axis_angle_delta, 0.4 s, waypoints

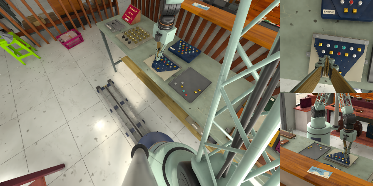R 625 431 907, 1 0 -100, -34 -94 0, 0. Camera 32 242 1458, 39 24 -89, 52 -85 0

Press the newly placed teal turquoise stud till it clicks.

position: -0.3 -0.5 1.2; rotation: -0.15 0.19 0.97 1.3; gripper: 1.6
